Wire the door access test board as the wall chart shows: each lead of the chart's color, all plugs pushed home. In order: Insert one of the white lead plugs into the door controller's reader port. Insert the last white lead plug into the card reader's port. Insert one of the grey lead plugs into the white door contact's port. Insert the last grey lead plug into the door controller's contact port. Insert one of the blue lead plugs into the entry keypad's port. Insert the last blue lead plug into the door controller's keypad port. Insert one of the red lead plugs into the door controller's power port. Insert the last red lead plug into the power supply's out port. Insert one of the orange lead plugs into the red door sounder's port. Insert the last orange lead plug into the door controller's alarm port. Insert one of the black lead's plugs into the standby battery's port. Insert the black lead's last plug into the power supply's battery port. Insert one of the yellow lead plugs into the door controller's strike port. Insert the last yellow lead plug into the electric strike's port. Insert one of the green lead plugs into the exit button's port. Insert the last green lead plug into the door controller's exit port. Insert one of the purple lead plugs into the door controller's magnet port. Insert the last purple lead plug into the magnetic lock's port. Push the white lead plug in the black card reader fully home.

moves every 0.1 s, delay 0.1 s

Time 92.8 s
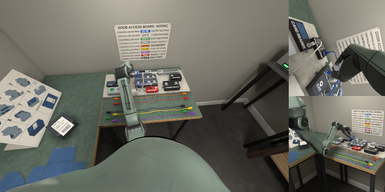C553 R472649415539585537460479589012t519534648i520578650m508553590r487548580e485650298 E514553

R491498474491503517500
R492500474491503517500
R493501474492503518500
R493503474492503518500
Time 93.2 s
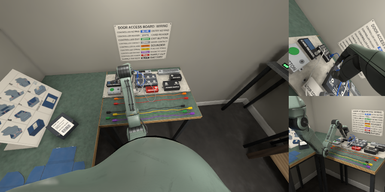C553 R467648402513596524470481594012t519534648i520578650m508552589r487548580e488652296 E514553

R492504473491503517500
R492504473491503517500
R492504474491502517500
R492504474492502518500
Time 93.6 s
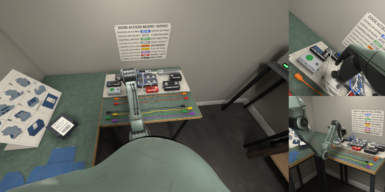C553 R462650390488599512478485597012t519534648i520578650m508552589r487548580e491655291 E514553

R492505474492503518500
R492506474491503517500
R492507474491503517500
R492509474492502517500
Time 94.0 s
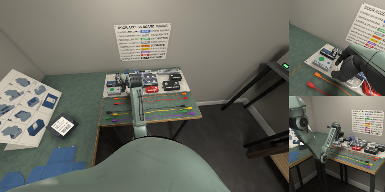C553 R457652378463593502486492599012t519534648i520578650m508552589r487548580e495659283 E514553

R493512475492502517500
R494516478492503518500
R495522484492503518500
R496527490493502516500
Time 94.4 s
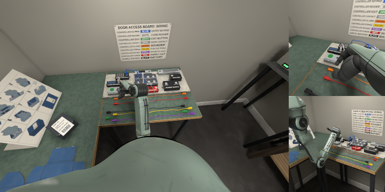C553 R453657368442582495490499600012t519534648i520578650m508552589r487548580e497663274 E514553

R496529494495501510500
R496526497498501504500
R497516499
R498508499
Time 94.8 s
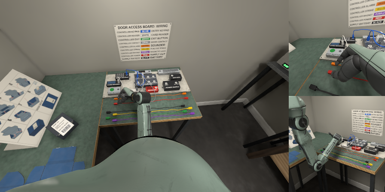C553 R451668366432573492492504600012t519534648i520578650m508552589r487548580e499665263 E514553

R499503500500500500500
R500500500
hold
hold
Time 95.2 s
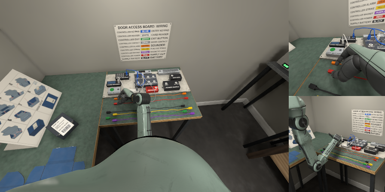C553 R450669366432573492492504600012t519534648i520578650m508552589r487548580e498665263 E514553

R494507499t500501500i500499500
R488514498t500502500i500498500r500500499
R489515498t501506499i501493499m500500498r500501497
R492513498t501500500i500499500m500500501r500501500
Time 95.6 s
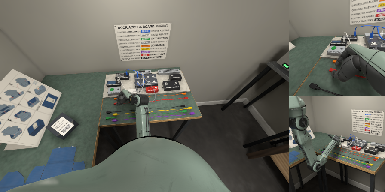C553 R447673365432573492492504600010t519536648i521577650m508552589r487548580e498666261 E514553

R496511499t500504499i500496499m500500499r500500499
R498509500t500498501i500503501m500500501r500500502
R499505500
Ri499504501r500500501
